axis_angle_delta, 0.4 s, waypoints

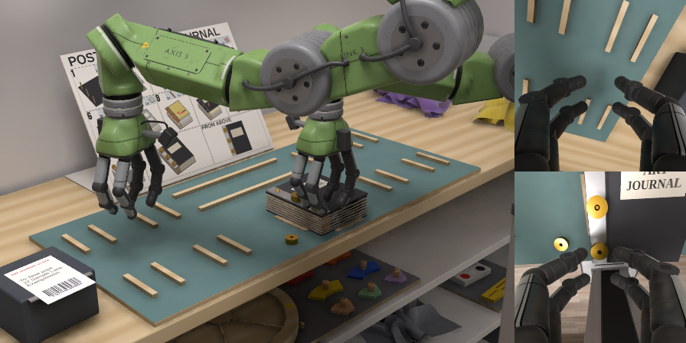R 327 47 73, -2 0 -100, -5 -100 0, 29, tips 19 -22 147, 18 23 147, -18 21 147, -18 -21 146. L 481 330 110, 0 0 -100, -32 95 0, 32, tips 18 24 147, 18 -24 146, -18 -24 147, -18 24 146. Base. Camera -496 939 626, 69 -62 -38, -67 -74 -2

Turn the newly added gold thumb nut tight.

right position: 0.2 -0.7 0.1; rotation: -0.05 0.21 0.98 26.0; gripper: 2.8; thumb: 0.0 0.0 0.0; index: 0.0 -0.1 0.0; middle: 0.0 0.0 0.0; ring: 0.0 0.0 0.0
left position: 0.0 0.0 0.0; rotation: 0.10 -0.31 0.94 0.1; thumb: 0.0 -0.1 0.0; index: 0.0 -0.1 0.1; middle: 0.0 0.0 0.0; ring: 0.0 -0.1 0.0
base: 0.0 0.0 0.0
